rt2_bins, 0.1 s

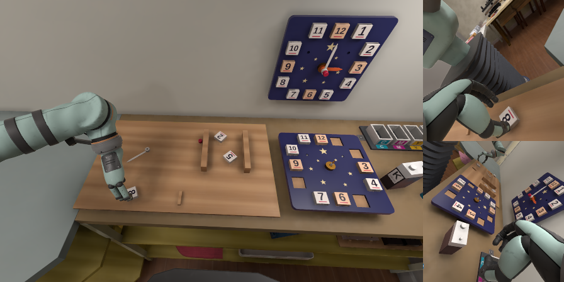R 475 -556 155, 0 0 -100, 41 91 0, 13, tips 14 22 91, 15 57 91, 5 37 62. L 360 244 58, 0 -1 -100, 89 45 0, 38, tips 13 -14 104, 18 -64 105, 3 -65 105. Base. Head 3 44. Camera 150 3 542, 61 4 -79, 5 -100 -1

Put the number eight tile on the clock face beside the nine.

0 128 128 128 128 128 128 215 128 128 128 128 128 128 128 128 128 128 127 124 128 128 128 135 128 128 128 128 128 128 128 128 128 128 128 128 128 128
